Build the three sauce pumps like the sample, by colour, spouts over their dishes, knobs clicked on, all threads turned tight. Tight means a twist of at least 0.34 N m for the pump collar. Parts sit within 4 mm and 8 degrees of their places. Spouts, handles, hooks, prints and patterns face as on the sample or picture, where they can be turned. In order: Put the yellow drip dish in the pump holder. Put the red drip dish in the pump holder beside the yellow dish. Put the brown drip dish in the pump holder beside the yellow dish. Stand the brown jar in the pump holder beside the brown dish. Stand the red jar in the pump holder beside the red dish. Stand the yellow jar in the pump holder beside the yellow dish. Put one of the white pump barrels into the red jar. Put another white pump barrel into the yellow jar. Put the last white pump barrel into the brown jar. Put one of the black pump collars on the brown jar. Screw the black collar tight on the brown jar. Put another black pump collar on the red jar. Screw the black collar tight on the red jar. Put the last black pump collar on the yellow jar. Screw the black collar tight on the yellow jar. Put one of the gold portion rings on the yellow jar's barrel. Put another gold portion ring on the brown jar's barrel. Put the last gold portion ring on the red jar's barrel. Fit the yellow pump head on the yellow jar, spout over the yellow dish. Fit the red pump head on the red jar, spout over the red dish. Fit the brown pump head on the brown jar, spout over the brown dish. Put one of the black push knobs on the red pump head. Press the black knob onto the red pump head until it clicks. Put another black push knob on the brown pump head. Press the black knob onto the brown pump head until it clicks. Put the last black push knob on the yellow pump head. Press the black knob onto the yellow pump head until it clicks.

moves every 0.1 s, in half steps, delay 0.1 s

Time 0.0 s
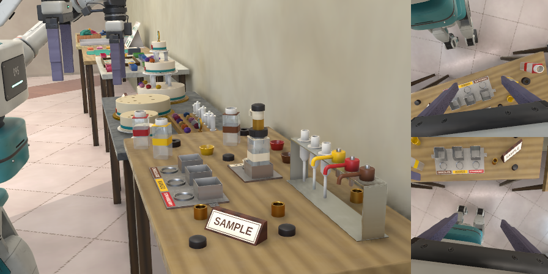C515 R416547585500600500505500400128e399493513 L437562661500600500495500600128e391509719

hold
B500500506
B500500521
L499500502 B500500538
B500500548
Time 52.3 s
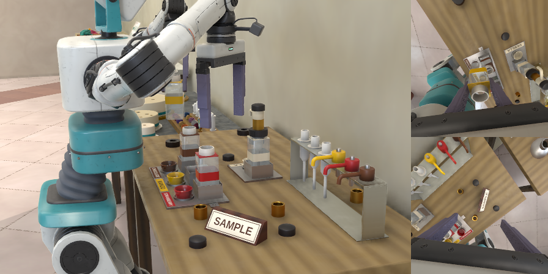C515 R510571557500600500443500418128e474532497 L478574672498594467600500497055e451543755

L552524393498476499500e592482436
L550542400498478499500e581492434
L544562410498480499500
L533578433497486498500
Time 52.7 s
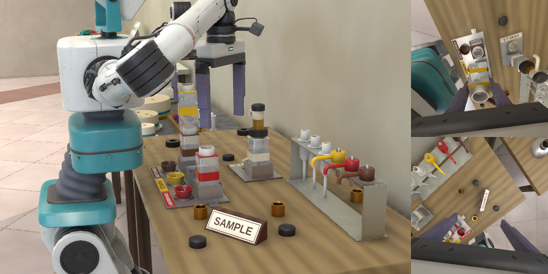C515 R510571557500600500443500418128e474532497 L489579648504594467599501514055e472539740

L521588457498490499500
L511574478498494499500
L504552493
L502526501
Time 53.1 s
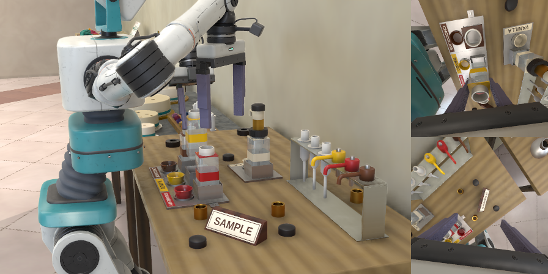C515 R510571557500600500443500418128e474532497 L494596637507594467598500522055e480546733

L502508501
hold
hold
L499514502
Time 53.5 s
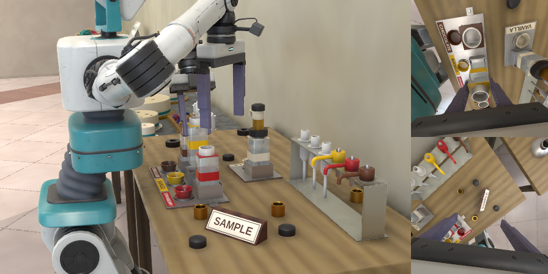C515 R510571557500600500443500418128e474532497 L494599637508594467597500522055e480548733

L499528502
L499532502
L500530500
L500534500
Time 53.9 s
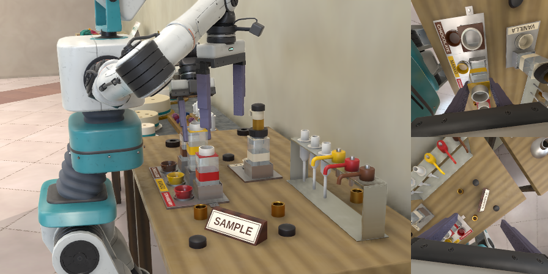C515 R510571557500600500443500418128e474532497 L494604637507594467598500522055e479551734

L500538500e497514505
L499534502
L500522500
L500512500
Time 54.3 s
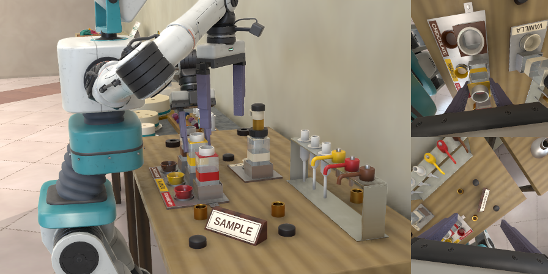C515 R510571557500600501443500418128e474533497 L494612637508594467598500522055e479554734

hold
hold
L500502500500500500515
hold
hold
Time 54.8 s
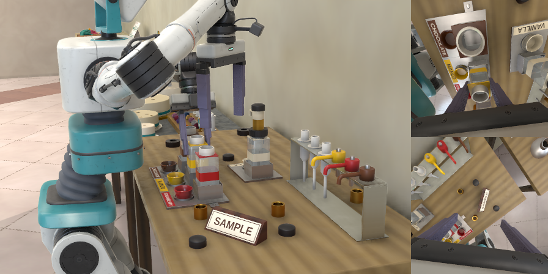C515 R510571557500600500443500418128e475533497 L494614637507594466598500522055e479555734

hold
hold
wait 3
R522504513 L500472500
R551510528500498500500 L501442503500498500506
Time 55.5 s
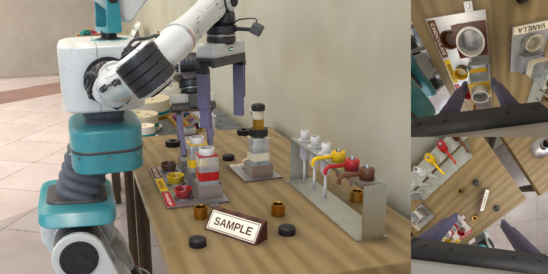C515 R510571557500600500443500418128e475533497 L494614637507594466598500522070e479555734

R577514543 L501412505
R596518554 L501396514502496501500
R606520561499498497500e568448566 L501414554506486501500
R611522564499498497460e570456574 L504448595508476502500
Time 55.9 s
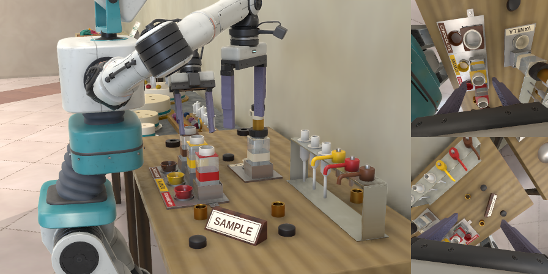C515 R526574566499600500444500417128e485523506 L494596639508594467597500524076e479545734

R610522565501498498460e570470581 L506488620510470503500
R610522565501498498460e569482587 L504518626510466506500
R613524565502498497460e568494594 L501534624510466506500
R611526564502498497460 L498540625510466506500
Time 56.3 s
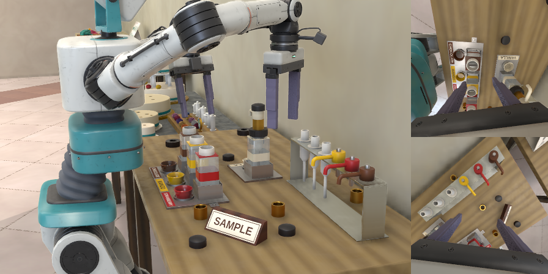C515 R550579580498600500445499416094e501516524 L495591663512596476589500545076e463543748

R604532560499498497460 L489542624511466509500
R594536553499498497471 L481542622511466509500
R566536537 L472542621509466508500
R537532520 L463542617509466508500
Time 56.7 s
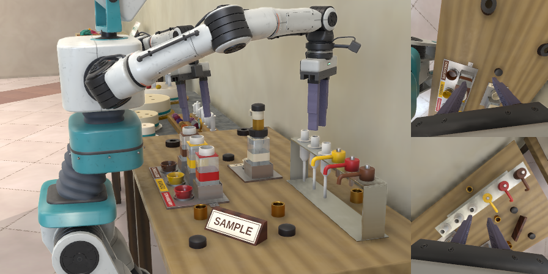C515 R575587594498600499447499415044e516522550 L493601694511599487572501569076e435549761

R516518507 L456540613509468508500
L450540612508468510500
R502500501 L445542609508466510500
L442544605508468510500
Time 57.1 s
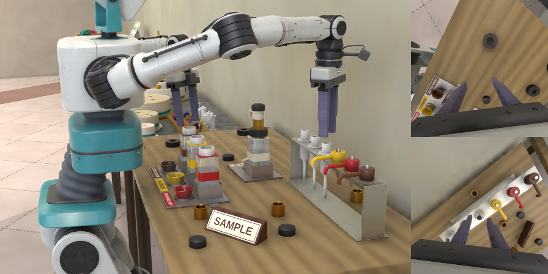C515 R578591595499600500447499415044e517523552 L484609717508600494555501584076e417550762

L445548597506470510500
L452550585504474509500
L467546559503482507500
L482538534502490504500
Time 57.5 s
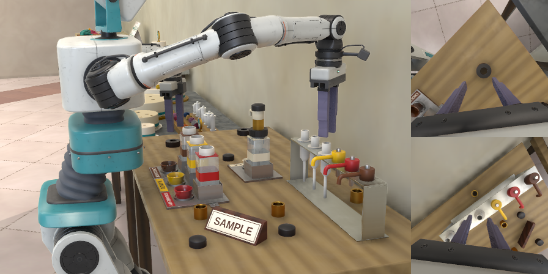C515 R578591595500600500447500415044e517523552 L472620738501600499534501594076e399549760

L494522515
hold
hold
L501500498
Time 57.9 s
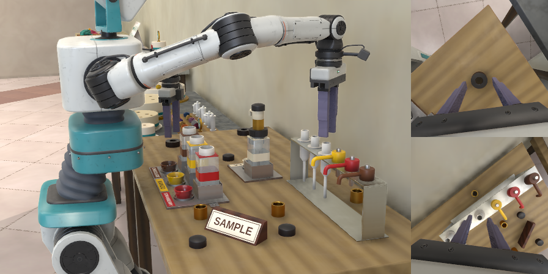C515 R578591595500600500447500415044e517523551 L470626743500600500530500595076e397548759

hold
hold
L499500497
hold
hold
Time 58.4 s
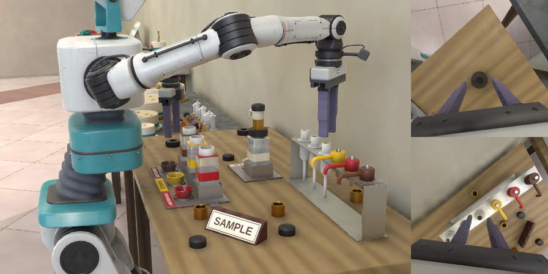C515 R578591595500600500447500415044e517523551 L470626743500600500530500595076e397548759

hold
R500524500
R498548499
R498554499
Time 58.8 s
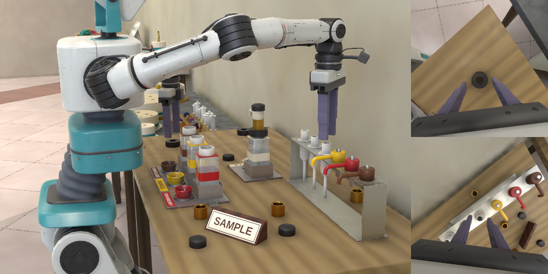C515 R578594595500600500447500415044e518524551 L469626743500600500530500595076e397548759

R500544500
R500524500501500498500
R500506500
R500500500
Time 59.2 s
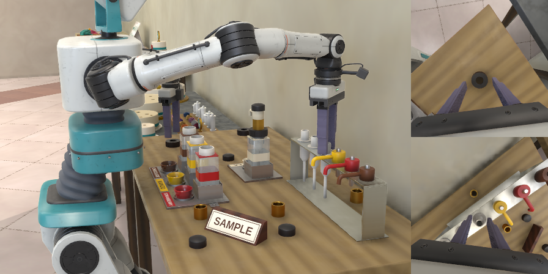C515 R578602595500600500447500415044e518528550 L470626743500600500530500595076e397548759

R500500500500500500460
R500500500500500500460
R500500500500500500460
R500500500500500500462
hold
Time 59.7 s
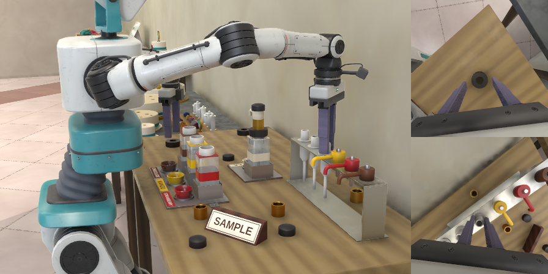C515 R578602595501600500447500415022e518528549 L470626743500600500530500595076e397548759

hold
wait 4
R500476500e497484505
R500448500e493472508
R500418500
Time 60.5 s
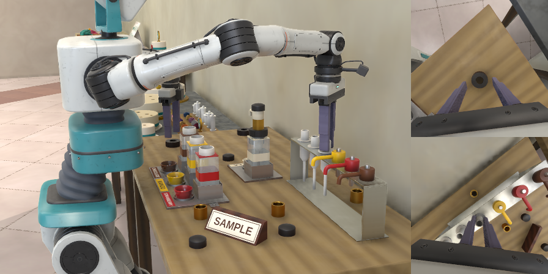C515 R578598595501600500447500415021e518527550 L470625742500600500530500595076e397548759

R500398500
R500386500
R492386502
R458406508
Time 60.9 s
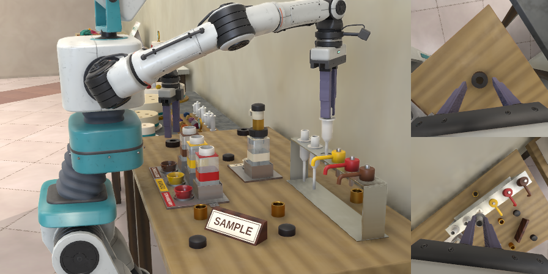C515 R577572595501600500447501415021e515516554 L470626743500600500530500595076e397548759

R420432513e466452463
R396458515e460456446
R386476516501500503500e461468444
R384486519e465476449
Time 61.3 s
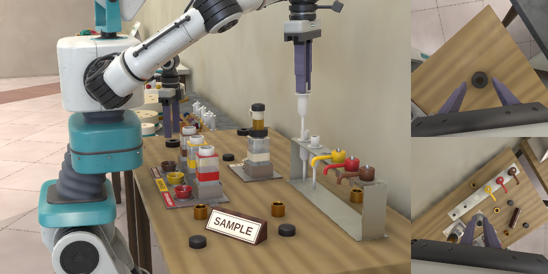C515 R560562598502600500447501415021e509509547 L469626742500600500530500595076e397548759

R381492520e467480457 Le498506499
R379494519e468482464
R380496522e470482473
R380500522e472482481
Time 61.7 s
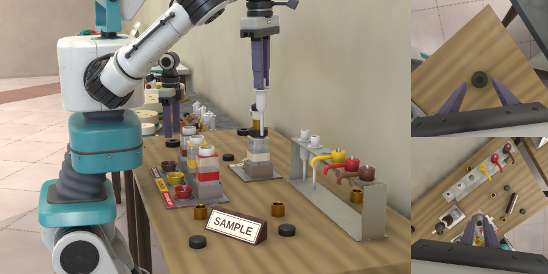C515 R533560603501600500447501415021e500503537 L470626743500600500530500595076e397549759

R381502520e472482484
R389508518e476482490
R402514516e481484496
R429522514e491492499
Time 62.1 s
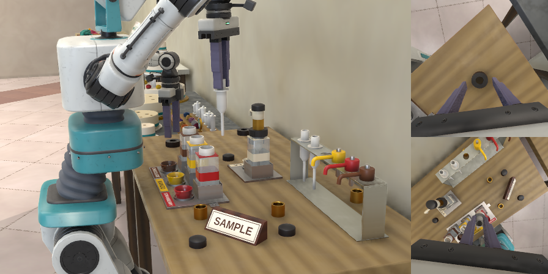C515 R508561607501600500447500415021e494499534 L470625743500600500530500595076e397549759

R457524509e497498501
R481516505
hold
hold
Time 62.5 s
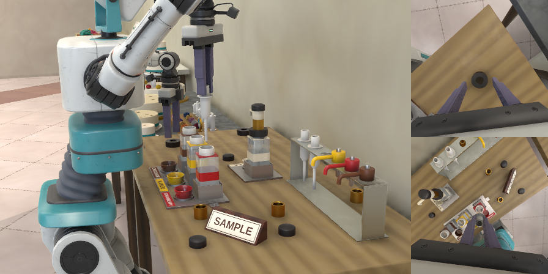C515 R500564608500600500447500415021e493498534 L470626742500600500530500595076e397549759

hold
R500520500
R500542500
R502562501
R500572500e518516501
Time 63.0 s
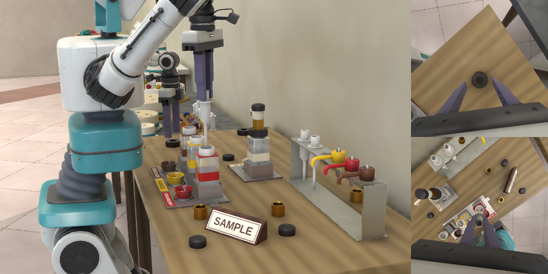C515 R500569609500600500447500415021e494499534 L470626743500600500530500595076e397549759

R500566500e515512502
R500552500e514510504
R500548500e515512506
R500550500e515512506
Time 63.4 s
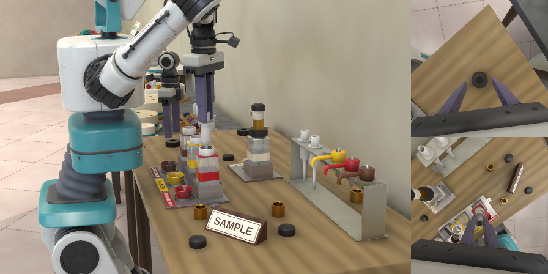C515 R500583609500600500447500415021e498502535 L470625743500600500530500595076e397549759

R500554500e516514507
R500554500e517514510
R500544500e514512508
R500530500e509508505
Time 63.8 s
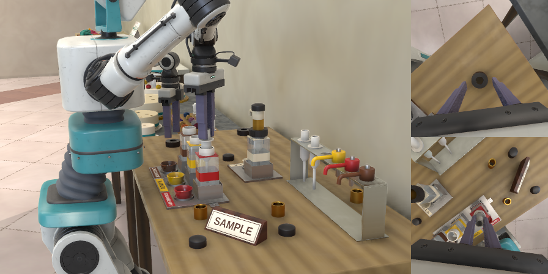C515 R500595608500600500447500415021e502505537 L470626743500600500530500595076e397549759

R498514499e505504503
Re502500501
hold
hold
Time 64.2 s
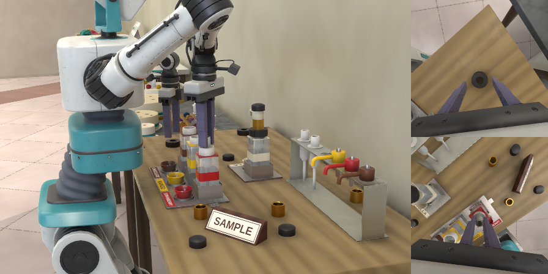C515 R500599608500600500447500415021e503506538 L470625743500600500530500595076e397549759

R500502500500500500515
hold
hold
hold
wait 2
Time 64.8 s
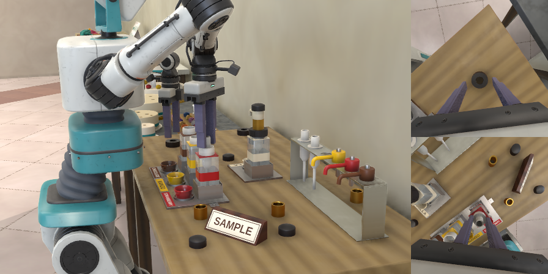C515 R500599608500600500447500415036e503506538 L470626743500600500530500595076e397549759

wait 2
R502476501
R506452501500500500508
R531440502
R561440503e492496493
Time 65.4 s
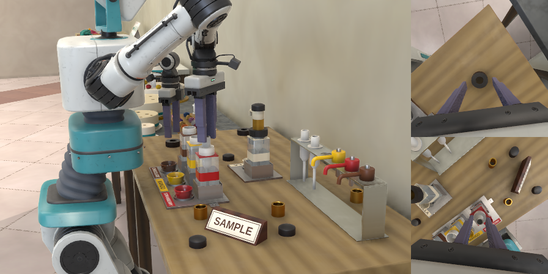C515 R501594609500600500447500415036e502505537 L470626743500600500530500595076e397549759

R589456506e504502505
R607476508e517512515
R615490506e523516523
R618498505e528518531
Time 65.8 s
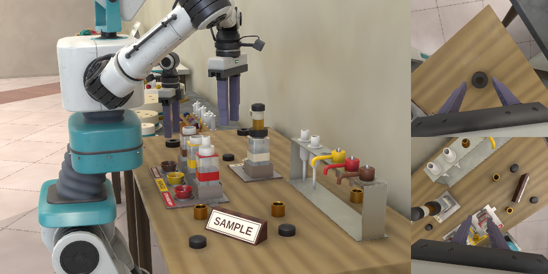C515 R519584610499600500447500415044e503506537 L470626743500600500530500595076e397549759

R619502508e531520537
R619504508e532522544
R617506507e531524549
R617510507e532528556
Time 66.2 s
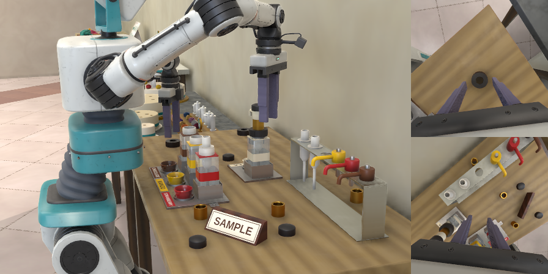C515 R545584611499600500447500415044e510511545 L470626743500600500530500595076e397549759

R610516507e530532562
R596524506
R567528505
R537528504
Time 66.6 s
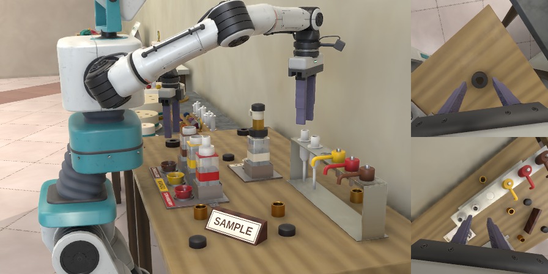C515 R569587612499600500447499415044e517518559 L470626743500600500530500595076e397549759

R518516501
R506506501
hold
hold
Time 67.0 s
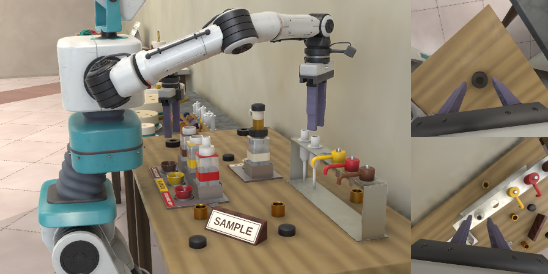C515 R574591612500600500447500415044e518521562 L470626743500600500530500595076e397549759

R500524500
R500546500
R500554500
R500544500
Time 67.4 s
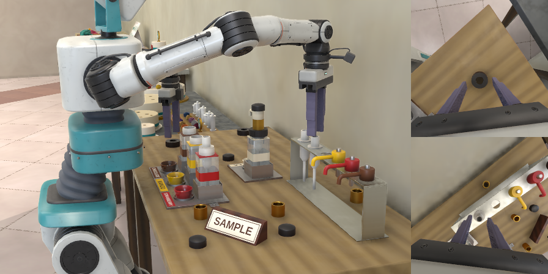C515 R574596612500600500447500415044e519524561 L470626743500600500530500595076e397549759

R500526500
hold
hold
R499498502500500500460
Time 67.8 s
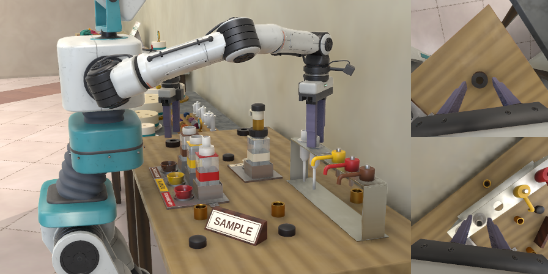C515 R574602612500600500447500415044e520526561 L470626743500600500530500595076e397549759

R500500500500500500460
R500500500500500500460
R500500500500500500460
R500500500500500500478
hold
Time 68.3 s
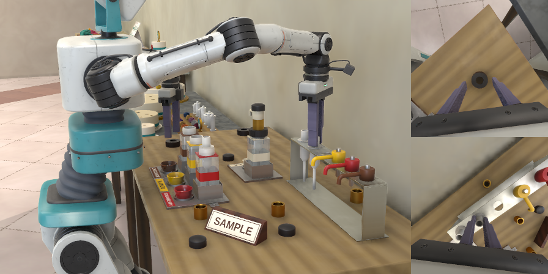C515 R574602612500600500447500415021e520526561 L470626743500600500530500595076e397549759

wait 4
R500474500
R500444500
R499414502
R498394499e483456518
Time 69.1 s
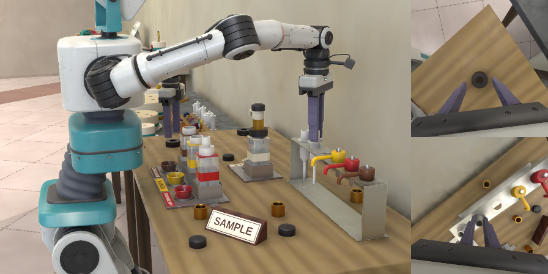C515 R574596612500600500447500415021e519524561 L470626743500600500530500595076e397549759

R497380501e480452525
R488382505e479456524
R451410515e475452499
R412442527
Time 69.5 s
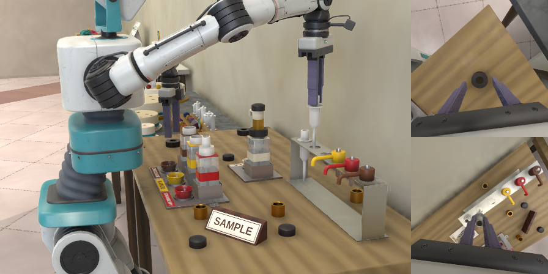C515 R573571613500600500447500415021e515514566 L470625743500600500530500595076e397549759

R390464532
R383478537
R380488538e470466475
R380492538e470466484
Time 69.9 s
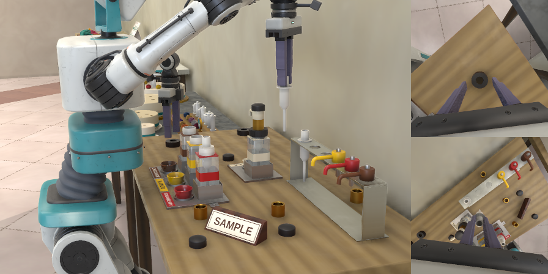C515 R551561620501600500447500415021e508504558 L470626742500600500530500595076e397549759

R381494536e473470491
R380496538e475472499
R379500540e474470508
R380502538e473470514
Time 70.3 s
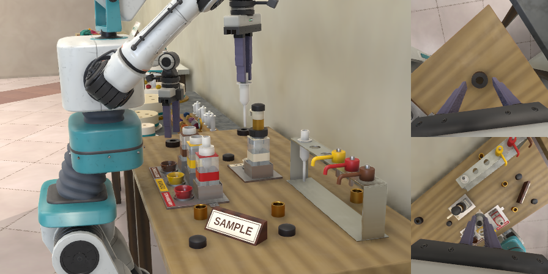C515 R524559628501600500447500415021e502497557 L470625742500600500530500595076e397549759

R386508535e474474520
R399514533e477480523
R426520526e486488520
R456524516
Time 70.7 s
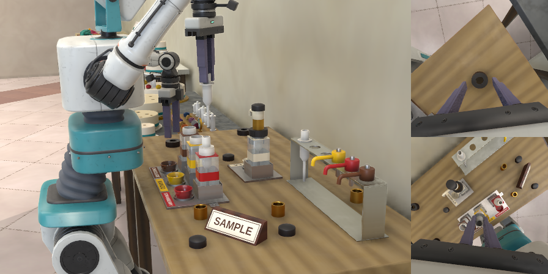C515 R500561636501600499447500415021e496490561 L470626743500600500530500595076e397549759

R480516507
hold
hold
hold
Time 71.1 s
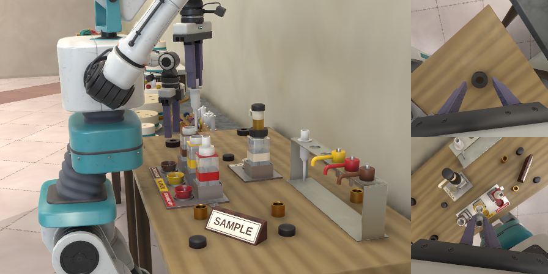C515 R493564638500600500447500415021e495490563 L470626743500600500530500595076e397549759

R502520501
R502542501
R500562500
R499572502e514512511
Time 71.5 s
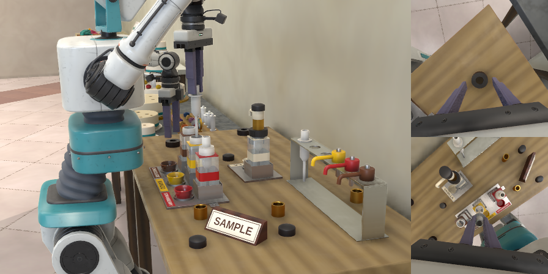C515 R494571638500600500447500415021e497491564 L470626743500600500530500595076e397549759

R500566500e512510512
R500554500e513510510
R500548500e513510510
R500550500e512510512
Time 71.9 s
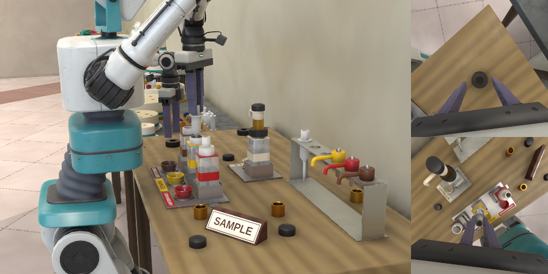C515 R494585638500600500447500415021e500494567 L470625743500600500530500595076e397549759

R500554500e512512514
R500556500e513514517
R500544500
R500530500
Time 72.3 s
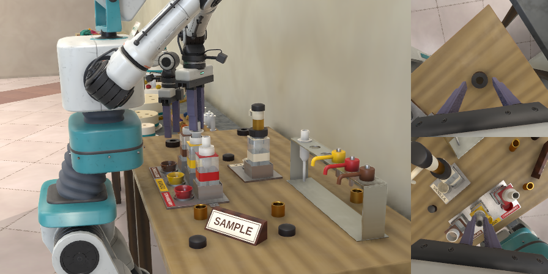C515 R494596638500600500447500415021e503496570 L470626743500600500530500595076e397549759

R500514500
hold
hold
R500502500500500500515
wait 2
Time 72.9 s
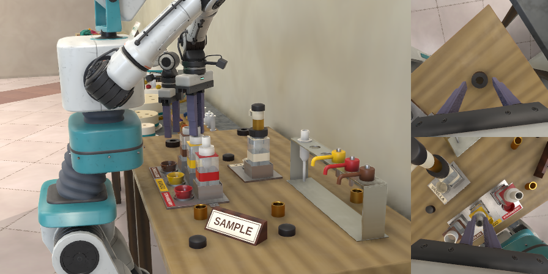C515 R494599638500600500447500415021e504498572 L470626743500600500530500595076e397549759

R500500500
hold
hold
hold
R500474500
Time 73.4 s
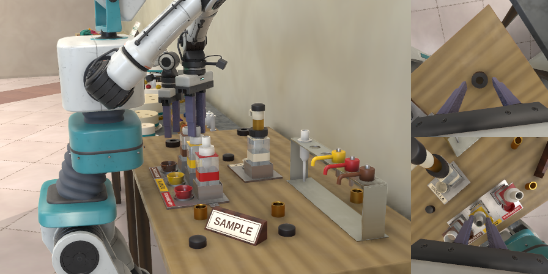C515 R494599638500600500447500415036e504498572 L470626743500600500530500595076e397549759

R507450500502502501508
R534440497502514501500
R565440492502526504500e496496463
R594458491504536505500e504506465
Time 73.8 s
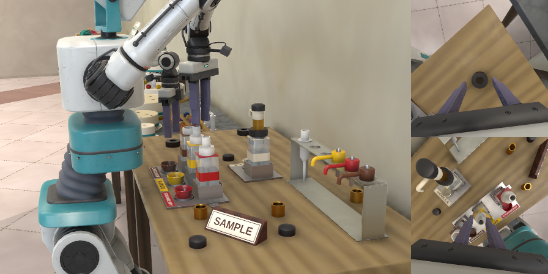C515 R499588638499600501441500420037e502496567 L470625743500600500530500595076e397549759

R613478490504544505500e514518473
R621490488504548505500e519524483
R621496488507548504500e521524489
R621500488508546502500e521524496
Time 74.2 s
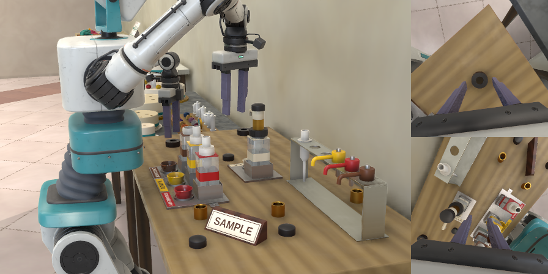C515 R527583635495600507415500448044e506501560 L470625743500600500530500595076e397549759

R621502488506548501500e521528503
R621506488506548501500e522530511
R620510490507546500500e522532518
R613514490507544500500e523534520
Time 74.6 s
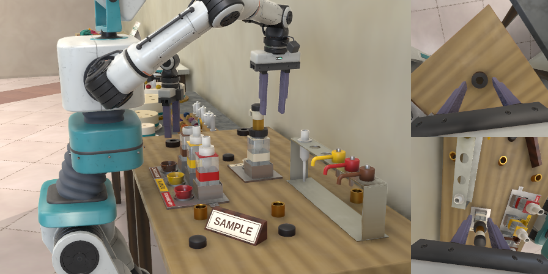C515 R551584632496599513403499477044e510506561 L470626743500600500530500595076e397549759

R597520493505538499500e525542520
R568526496504526498500e523542509
R538528499502516497500
R518516501
